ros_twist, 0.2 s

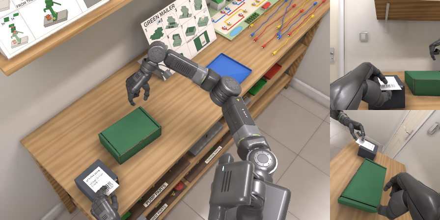R 571 -352 974, -8 4 -100, 55 83 -1, 24, tips 15 20 125, 15 74 125, 6 43 74, -10 40 66, -21 39 60. L 509 14 904, 40 -74 -54, -81 -1 -59, 8, tips 15 -31 124, 16 -63 125, 6 -43 74, -10 -40 66, -21 -39 59. Base. Camera 153 351 2018, 24 -54 -81, -91 -42 2

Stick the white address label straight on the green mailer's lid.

right_twist: {linear: {x: 0.002, y: 0.000, z: -0.001}, angular: {x: 0.00, y: 0.00, z: 0.00}}
right_gripper: {position: 0.023}
right_thumb: {thumb_x: 0.000, thumb_y: 0.000, thumb_z: 0.000}
right_index: {index_x: 0.000, index_y: 0.000, index_z: 0.000}
right_middle: {middle_x: 0.000, middle_y: 0.000, middle_z: 0.000}
right_ring: {ring_x: 0.000, ring_y: 0.000, ring_z: 0.000}
right_little: {little_x: 0.000, little_y: 0.000, little_z: 0.000}
left_twist: {linear: {x: 0.003, y: -0.004, z: 0.015}, angular: {x: 0.00, y: 0.00, z: 0.00}}
left_gripper: {position: 0.003}
left_thumb: {thumb_x: 0.000, thumb_y: -0.007, thumb_z: 0.001}
left_index: {index_x: 0.000, index_y: 0.013, index_z: 0.001}
left_middle: {middle_x: 0.000, middle_y: 0.000, middle_z: 0.000}
left_ring: {ring_x: 0.000, ring_y: 0.000, ring_z: 0.000}
left_little: {little_x: 0.000, little_y: 0.000, little_z: 0.000}
cmd_vel: {linear: {x: 0.000, y: 0.000}, angular: {z: 0.00}}
